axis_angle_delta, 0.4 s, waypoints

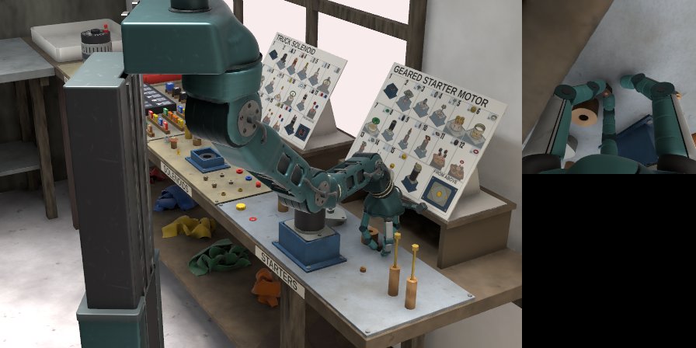R 426 465 17, 0 0 -100, -76 -65 0, 22, tips 0 -14 153, 23 14 153, -14 8 153. Base. Camera 182 -1231 951, -3 92 -40, 100 3 0

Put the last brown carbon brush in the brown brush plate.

position: 0.0 0.0 0.2; rotation: 0.11 -0.99 -0.01 0.5; gripper: 0.7; thumb: 0.0 0.7 -0.4; index: 0.0 0.0 0.0; middle: 0.9 -0.5 -0.5
